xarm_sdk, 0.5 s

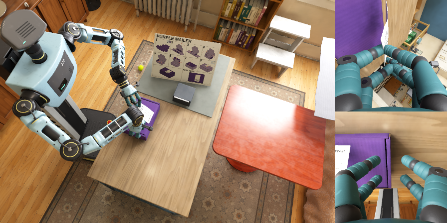R 512 -129 930, 0 0 -100, -16 -99 0, 32, tips 18 -24 131, 19 24 131, -19 24 131, -19 -24 131. L 479 -5 968, 60 -56 -57, 64 -10 76, 0, tips 19 -5 126, 19 -15 128, -19 -1 129, -19 8 129. Base. Camera 702 -524 2094, -4 43 -90, 98 20 5
right.set_servo_cartesian([511.9, -128.9, 930.4, -179.9, 0.1, -9.0])
right.set_gripper_position(240)
right.move_thumb(18.4, -23.9, 131.0)
right.move_index(18.6, 23.8, 130.9)
right.move_middle(-18.6, 23.9, 131.0)
right.move_ring(-18.6, -23.8, 130.8)
left.set_servo_cartesian([479.0, -5.2, 967.5, 126.8, 17.2, 59.5])
left.set_gripper_position(0)
left.move_thumb(18.9, -4.9, 126.5)
left.move_index(18.6, -14.8, 128.3)
left.move_middle(-18.6, -1.3, 128.7)
left.move_ring(-18.6, 8.0, 129.1)
base.move(0.0, 0.0, 0.0)

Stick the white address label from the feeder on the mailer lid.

right.set_servo_cartesian([523.2, -40.9, 906.0, -179.8, 0.1, -9.0])
right.set_gripper_position(243)
right.move_thumb(18.4, -24.1, 131.0)
right.move_index(18.6, 24.3, 130.9)
right.move_middle(-18.6, 24.6, 130.9)
right.move_ring(-18.6, -23.9, 130.9)
left.set_servo_cartesian([455.4, 0.0, 913.7, 130.2, 18.4, 60.5])
left.move_thumb(18.9, -21.9, 114.5)
left.move_index(19.6, 17.2, 107.3)
left.move_middle(-18.6, 31.4, 101.6)
left.move_ring(-18.6, -27.0, 103.1)
base.move(-0.1, 0.0, 0.0)
